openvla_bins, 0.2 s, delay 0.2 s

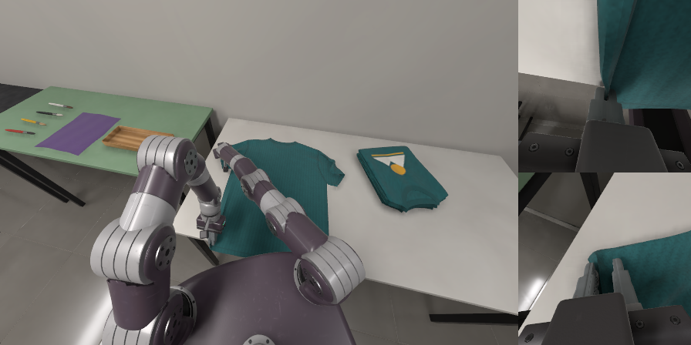R -206 -115 1031, -25 -10 96, 93 -30 21, 23. L -183 267 731, -8 86 50, 97 18 -14, 3. Base. Camera 1563, 0 -61 -79

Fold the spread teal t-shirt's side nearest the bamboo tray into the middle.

131 127 129 130 129 130 25 128 128 128 128 128 128 5 128 128 128
